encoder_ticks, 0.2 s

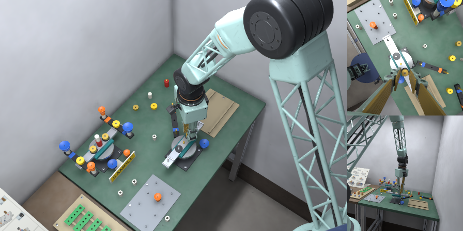R joints 14 30 123 0 26 111, 627 -151 129, 0 0 -100, 81 -58 0, 32. Torso joints 151. Base. Camera 240 432 1312, 34 -43 -84, -80 -60 -1
2209,2391,3452,2046,2349,3316,32,151,0,0,2048

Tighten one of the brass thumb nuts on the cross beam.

2209,2391,3452,2046,2349,3077,32,151,0,0,2048
